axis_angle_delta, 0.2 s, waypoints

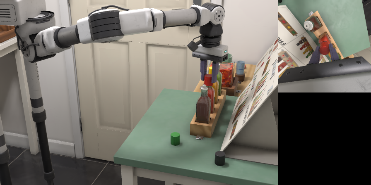R 826 66 168, 0 0 -100, -90 44 0, 30. Base. Camera 892 -1272 712, -21 89 -41, 98 22 -3

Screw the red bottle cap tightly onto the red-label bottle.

position: 0.0 0.0 -0.1; rotation: 0.02 -0.04 -1.00 2.2; gripper: 5.0
base: 0.0 0.0 0.0
